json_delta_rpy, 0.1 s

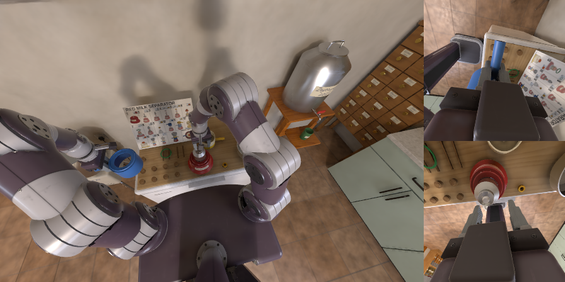R 395 -45 245, 0 -1 -100, 6 -100 1, 60. L 350 389 289, 1 0 -100, 100 1 1, 18. Base. Camera 9 -14 895, 52 -12 -84, -22 -98 0

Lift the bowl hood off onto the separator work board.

{"right": {"position": {"x": 0.9, "y": 4.0, "z": -6.6}, "rotation": {"roll": 0.0, "pitch": 0.1, "yaw": -0.5}}, "left": {"grip": 0.00}}
